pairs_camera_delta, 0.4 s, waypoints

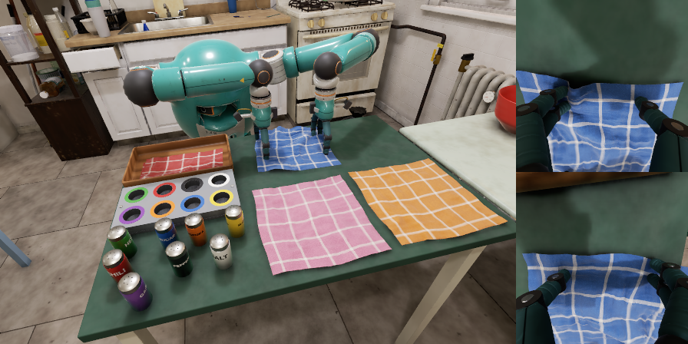R 18 -78 855, 6 79 61, -13 -60 79, 109, tips 0 -54 146, 12 73 142, -12 72 142. L 205 -101 863, 7 79 61, 7 60 -80, 94, tips 0 57 146, 12 -55 147, -12 -53 147. Base. Camera 480, -6 -79 -61

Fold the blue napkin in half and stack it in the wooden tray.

R: position x=+0 y=+2 z=+1 rotation rx=+0.1 ry=+0.0 rz=+0.0 grip=-6 thumb thumb_x=+0 thumb_y=-8 thumb_z=-1 index index_x=+0 index_y=-15 index_z=+4 middle middle_x=+0 middle_y=-14 middle_z=+4 | L: position x=+0 y=+2 z=+3 grip=+9 thumb thumb_x=+0 thumb_y=+1 thumb_z=+0 index index_x=+0 index_y=-4 index_z=-1 middle middle_x=+0 middle_y=-7 middle_z=-1 | base forward=+0 left=+0 turn_left=+0.0
